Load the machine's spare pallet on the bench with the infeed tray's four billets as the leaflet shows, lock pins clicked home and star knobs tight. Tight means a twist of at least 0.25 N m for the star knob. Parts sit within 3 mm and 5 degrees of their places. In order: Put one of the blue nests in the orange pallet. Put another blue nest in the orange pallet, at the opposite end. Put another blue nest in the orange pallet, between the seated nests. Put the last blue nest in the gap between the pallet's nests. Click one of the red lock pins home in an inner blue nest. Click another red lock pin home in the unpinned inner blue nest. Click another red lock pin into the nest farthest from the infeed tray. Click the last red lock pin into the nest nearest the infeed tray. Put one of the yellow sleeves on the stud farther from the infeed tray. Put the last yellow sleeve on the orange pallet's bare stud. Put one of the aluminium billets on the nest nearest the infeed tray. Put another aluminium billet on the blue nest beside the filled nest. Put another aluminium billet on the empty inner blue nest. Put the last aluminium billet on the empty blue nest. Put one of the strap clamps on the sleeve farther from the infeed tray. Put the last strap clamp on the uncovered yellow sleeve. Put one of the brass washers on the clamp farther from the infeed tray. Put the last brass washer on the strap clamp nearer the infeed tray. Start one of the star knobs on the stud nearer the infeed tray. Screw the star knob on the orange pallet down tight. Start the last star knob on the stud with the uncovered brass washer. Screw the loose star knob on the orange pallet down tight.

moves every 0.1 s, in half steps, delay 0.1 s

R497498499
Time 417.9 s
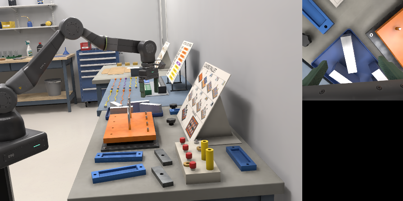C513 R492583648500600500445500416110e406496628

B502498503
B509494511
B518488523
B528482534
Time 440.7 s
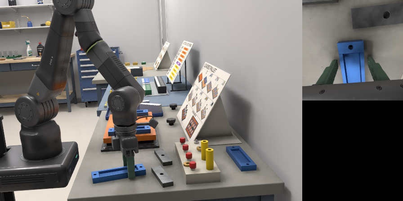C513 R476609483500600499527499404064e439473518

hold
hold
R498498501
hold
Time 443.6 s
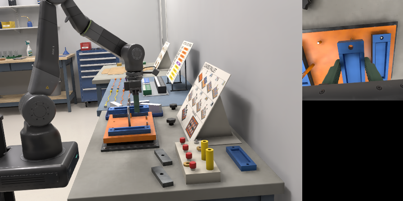C513 R480586571500600499506499400048e416463555

R497524499
hold
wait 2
R499498498
hold
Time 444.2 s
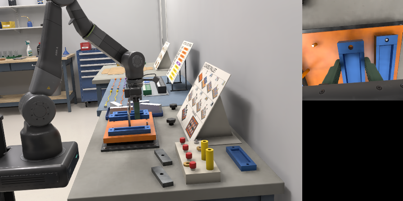C513 R480590571500600499506499400048e418463556

R498498497
R498498497
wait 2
R499510498
R497522499500502500500
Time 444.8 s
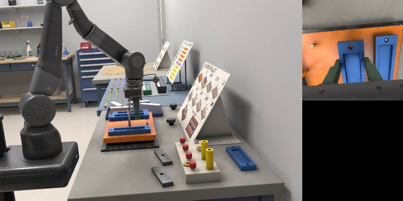C513 R480590571500600499506499400048e419464556

R497526499
R497524499
R499522498
R499520498
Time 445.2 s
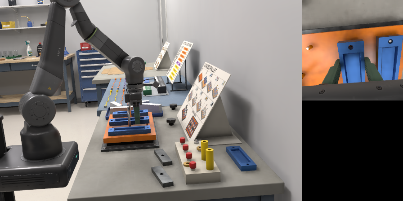C513 R480596571500600499505499400048e423465559

R499512498
hold
hold
R497500499500500500516
hold
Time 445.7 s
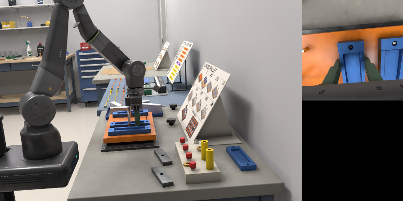C513 R480598571500600499505499400048e425466559

hold
hold
R499496498
R499480498
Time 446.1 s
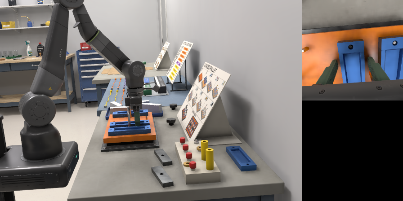C513 R479598571500600499505499400064e424466559

R502462496
R512452481
R525452463500504500500
R545454442500514500500
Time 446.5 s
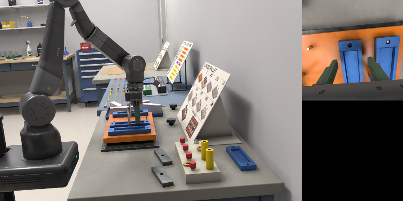C513 R481591568500600499505499400064e420464555

R560456424500526500500
R572464412500538500500
R576474408500548500500
R581482409500554500500
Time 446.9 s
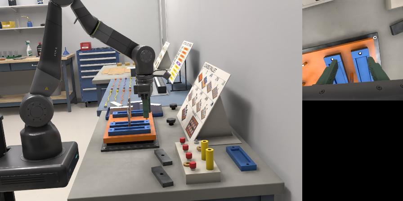C513 R495582552500600500483500401064e425465548

R582488411500556500500
R583492412497554499500
R584494414497554499500
R588498417499554498500
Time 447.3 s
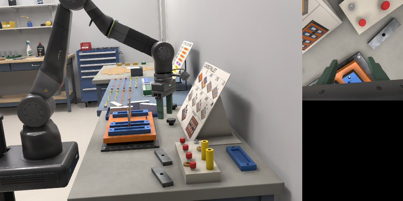C513 R512580533500600500446500416064e438470542

R592502419500556500500
R591506422500554500500
R592510424499554498500
R594516427499554498500
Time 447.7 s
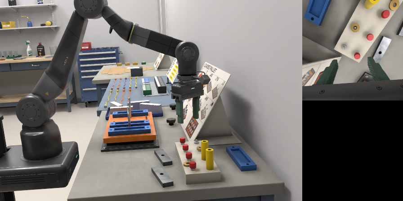C513 R532581515499600500417499445064e455481535

R594524432499552498500
R594534434499550498500
R591542438499546498500
R582550446499534498500
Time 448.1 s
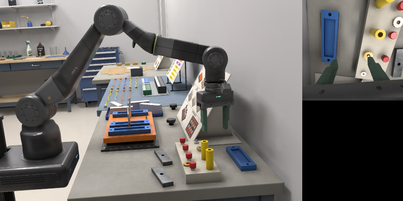C513 R553587500499600500402499480064e472499527

R572552456499520498500
R552544470
R532532484499502498500
R515514494
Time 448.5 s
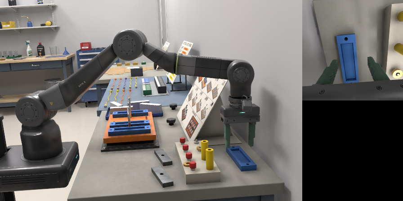C513 R566597491499600500400499494064e483515523

R503504498
hold
hold
hold
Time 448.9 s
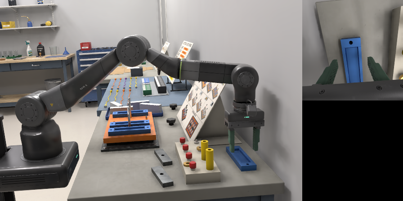C513 R568598490500600500400500494064e483516522

hold
R498496504
R497496506
hold
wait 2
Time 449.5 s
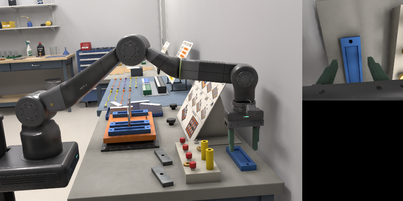C513 R567598491500600500400500494064e483516523

R500516500
R500534500
R498542501500498500500
R498536501
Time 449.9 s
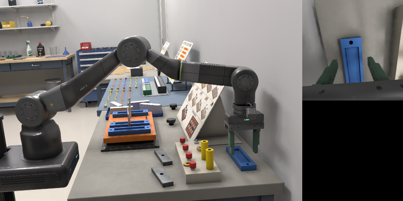C513 R568603491500600500400500493064e485519522

R498528501
R498522501
R498512501
hold
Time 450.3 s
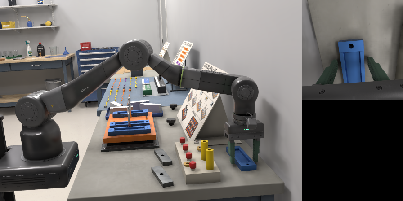C513 R568609491500600500400500493064e486521522

hold
R497498502500500500472
hold
R498498501
hold
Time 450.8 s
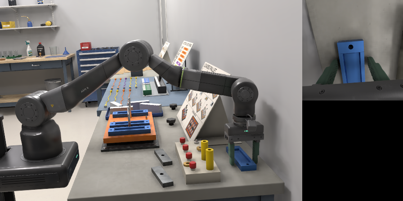C513 R568609491500600500400500493052e486521522

hold
hold
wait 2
R497476502
R495450503
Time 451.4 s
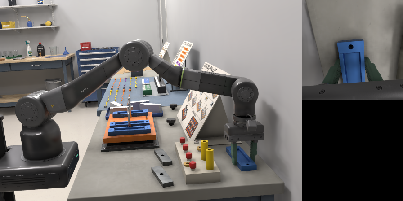C513 R568608491500600500400500493048e485520522

R491418508
R485398511
R481384515
R476380518502498499500
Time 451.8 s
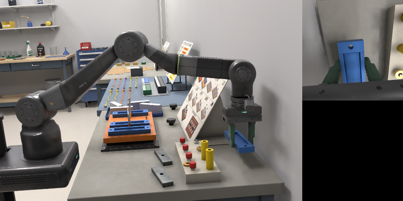C513 R565589493500600500400500493048e480510524

R470382524502494499500
R465386527500490500500
R459394533500484500500
R455406538500476500500
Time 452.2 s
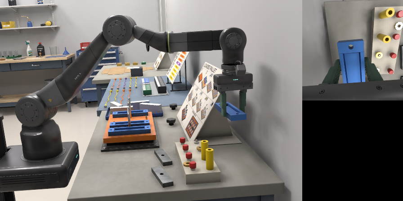C513 R558565498501600500401501485048e470496528

R451418542500468500500
R446430547501464502500
R441442550501460502500
R437454555500456500500
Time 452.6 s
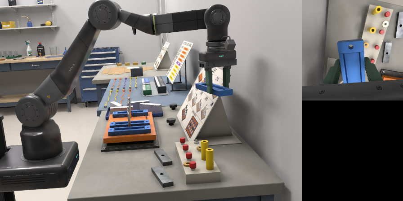C513 R548550508500600500409500460048e458483533

R432468562500452500500
R428480567501448502500
R426494573501446502500
R426506575501444502500
